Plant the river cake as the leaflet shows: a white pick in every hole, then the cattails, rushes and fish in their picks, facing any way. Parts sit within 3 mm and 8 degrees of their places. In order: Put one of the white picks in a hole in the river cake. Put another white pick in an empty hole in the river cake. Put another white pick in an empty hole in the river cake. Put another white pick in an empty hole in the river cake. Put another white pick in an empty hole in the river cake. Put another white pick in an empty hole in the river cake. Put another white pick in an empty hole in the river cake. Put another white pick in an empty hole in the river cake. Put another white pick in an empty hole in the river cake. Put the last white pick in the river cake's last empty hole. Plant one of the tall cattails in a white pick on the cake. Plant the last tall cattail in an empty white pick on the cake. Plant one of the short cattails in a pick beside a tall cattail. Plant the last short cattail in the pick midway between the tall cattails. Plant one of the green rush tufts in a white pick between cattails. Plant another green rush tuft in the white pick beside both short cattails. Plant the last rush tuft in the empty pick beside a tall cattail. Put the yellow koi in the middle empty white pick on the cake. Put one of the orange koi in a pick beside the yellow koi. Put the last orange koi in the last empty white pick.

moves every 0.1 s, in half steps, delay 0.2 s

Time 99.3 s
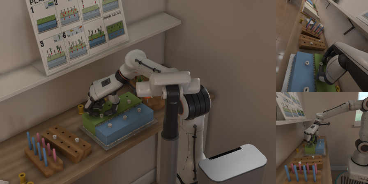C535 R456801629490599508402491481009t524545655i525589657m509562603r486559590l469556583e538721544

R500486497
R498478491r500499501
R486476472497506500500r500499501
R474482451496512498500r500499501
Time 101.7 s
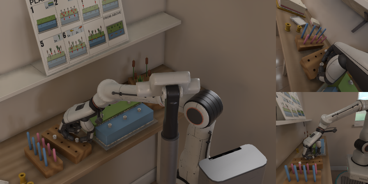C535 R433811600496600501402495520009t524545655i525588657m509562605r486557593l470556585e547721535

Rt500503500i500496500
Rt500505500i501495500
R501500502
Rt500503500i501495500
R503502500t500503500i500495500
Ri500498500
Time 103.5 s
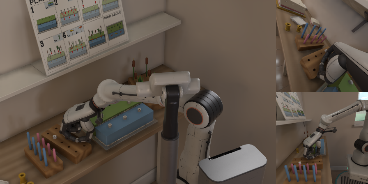C535 R433811600496600501402496520000t524551654i526581656m510562594r486558584l470558576e547721535

R503488500m500502498r500502498l500501498
R500474500
R500454500
R504440502
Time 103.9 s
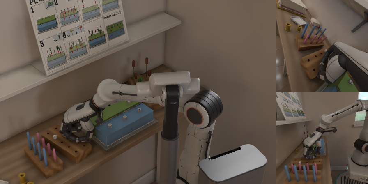C535 R433810600496600501402496520000t524551654i526581656m510563590r486559580l469559573e547721535

R519442513
R535450528
R551452543
R563450554
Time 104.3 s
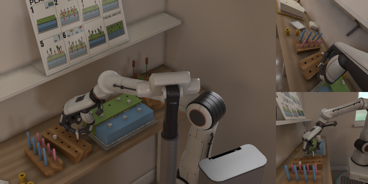C535 R434800601496600502402495520000t524551654i526581656m510564589r486560580l469560572e549722533

R565452566
R564460577
R557476588
R553488595
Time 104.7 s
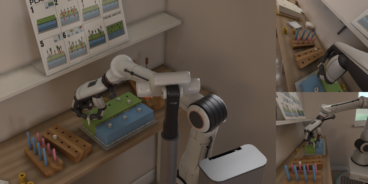C535 R447789612495600502402495520000t524551654i526581656m510564589r486560580l469560572e549722530

R547500597
R541510594
R532518583
R522520568
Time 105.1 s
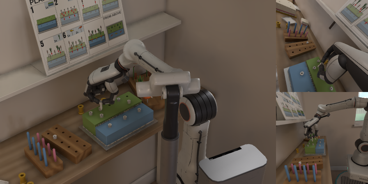C535 R458786632495600501402495520000t524551654i526581656m510564589r486560580l469560572e541721538

R514518546
R511514531
R506506513
R501500504
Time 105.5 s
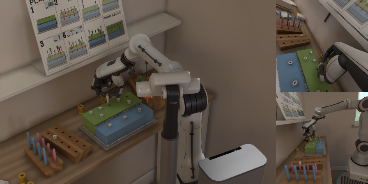C535 R463790647496600500402496520000t524551654i526581656m510564589r486560580l469560572e537722549

hold
hold
R506506495
R509514492500500503500
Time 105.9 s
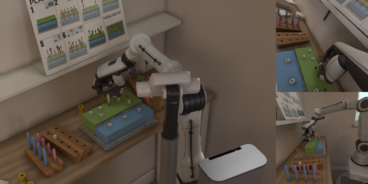C535 R463791649496600501402496520000t524551654i526581656m510564589r486560580l469560572e536722551

R508522493
R505526496
R502528499
R502528499
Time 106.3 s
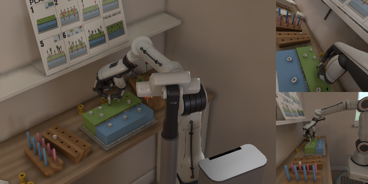C535 R464794648495600501402495520000t524551654i526581656m510564589r486560580l469560572e537722550

R502526499
R502522499
R502512499
hold
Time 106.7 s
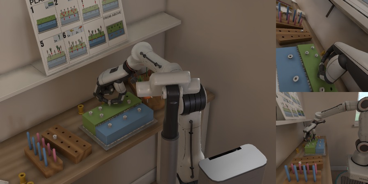C535 R464800648495600501402495520000t524551654i526581656m510564589r486560580l469560572e536722550

hold
hold
hold
Rt500503499i501497498
